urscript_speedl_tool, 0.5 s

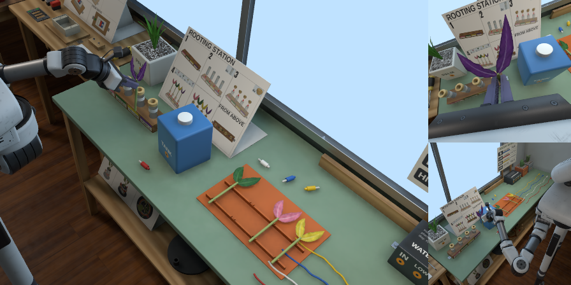R -203 905 1103, 62 66 41, 55 0 -84, 7. Base. Camera 1156, 4 72 69, 100 -6 0

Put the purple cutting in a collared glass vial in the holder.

speedl(in_tool([0.003, -0.049, -0.001, 0.00, 0.17, 0.01]), a=5)
rq_move(255)
set_base([0.000, 0.000, 0.000])
